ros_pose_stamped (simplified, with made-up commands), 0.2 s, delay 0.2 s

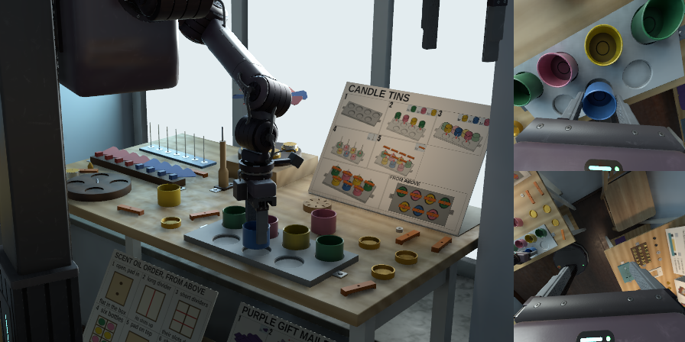R 393 -473 495, 0 0 -100, 0 -100 0, 110. L 337 9 54, 0 0 -100, -18 -98 0, 56. Base. Camera -372 -1287 665, 46 83 -31, 88 -48 0
right_pose: {position: {x: 0.3928, y: -0.4726, z: 0.4949}, orientation: {x: -1.000, y: 0.000, z: 0.001, w: 0.001}}
right_gripper: {position: 0.1100}
left_pose: {position: {x: 0.3372, y: 0.0088, z: 0.0539}, orientation: {x: 0.996, y: -0.090, z: 0.000, w: 0.001}}
left_gripper: {position: 0.0556}
base: {forward: 0.0000, left: 0.0000, turn_left: 0.000}

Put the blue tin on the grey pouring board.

right_pose: {position: {x: 0.3929, y: -0.4728, z: 0.4946}, orientation: {x: -1.000, y: 0.000, z: 0.001, w: 0.001}}
left_pose: {position: {x: 0.3378, y: 0.0086, z: 0.0390}, orientation: {x: 0.996, y: -0.090, z: 0.000, w: 0.001}}
left_gripper: {position: 0.0522}
base: {forward: 0.0001, left: 0.0001, turn_left: 0.000}
